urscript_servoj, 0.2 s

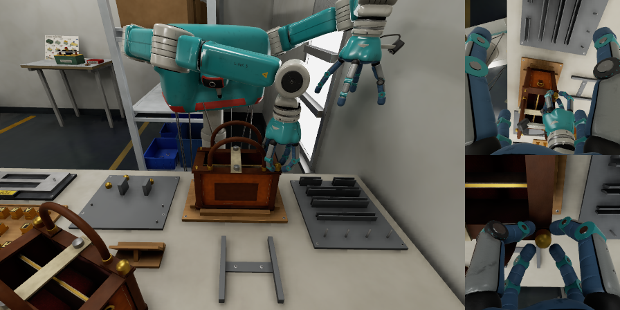R joints 97 12 -88 46 103 -82 29, 551 -6 995, 0 -1 -100, 92 38 0, 28, tips 0 -20 123, 20 0 123, 0 21 123, -20 0 123. L joints 105 43 -83 67 -70 95 78, 549 173 1160, 0 0 -100, 84 54 0, 126, tips 0 72 124, 73 0 123, 0 -73 124, -73 0 123. Torso joints 492. Base. Camera 928 -299 1306, -78 34 -53, 39 92 3
servoj([1.6860, 0.2061, -1.5347, 0.8011, 1.8022, -1.4333, 0.5048]) # right
rq_move(199) # right
set_thumb([0.000, -0.020, 0.123]) # right
set_index([0.020, 0.000, 0.123]) # right
set_middle([0.000, 0.021, 0.123]) # right
set_ring([-0.020, 0.000, 0.123]) # right
servoj([1.8341, 0.7535, -1.4502, 1.1651, -1.2298, 1.6570, 1.3549]) # left
rq_move(0) # left
set_thumb([0.000, 0.072, 0.124]) # left
set_index([0.073, 0.000, 0.123]) # left
set_middle([0.000, -0.073, 0.124]) # left
set_ring([-0.073, 0.000, 0.123]) # left
set_torso([0.492])
set_base([0.000, 0.000, 0.0000])

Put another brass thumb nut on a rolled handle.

servoj([1.7190, 0.2291, -1.5105, 0.8206, 1.8111, -1.4715, 0.5123]) # right
rq_move(191) # right
set_thumb([0.000, -0.023, 0.123]) # right
set_index([0.023, 0.000, 0.123]) # right
set_middle([0.000, 0.023, 0.123]) # right
set_ring([-0.022, 0.000, 0.123]) # right
set_index([0.072, 0.000, 0.124]) # left
set_middle([0.000, -0.072, 0.124]) # left
set_ring([-0.072, 0.000, 0.123]) # left
set_base([0.000, 0.000, -0.0004])
